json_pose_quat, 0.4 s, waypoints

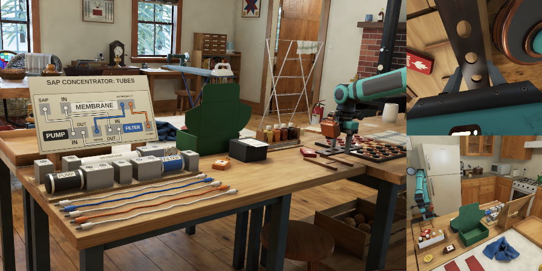R 102 -490 76, 0 -1 -100, -30 96 -1, 55. Base. Camera 1195 840 495, -34 -91 -24, -94 34 5
{"arm": {"position": [0.102, -0.490, 0.076], "rotation": [0.000, 0.149, -0.989, 0.003], "gripper": 0.055}, "base": [0.000, 0.000, 0.000]}

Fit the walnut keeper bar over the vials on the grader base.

{"arm": {"position": [0.121, -0.553, 0.149], "rotation": [0.000, 0.149, -0.989, 0.002], "gripper": 0.045}}
